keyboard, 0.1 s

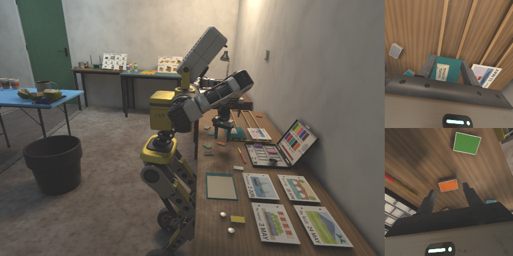R 196 553 1205, 0 100 0, -85 0 53, 65. L 305 499 1484, 1 100 0, 100 -1 -5, 60. Base. Camera 596, 2 38 93, 100 -4 0

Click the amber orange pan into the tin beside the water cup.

-
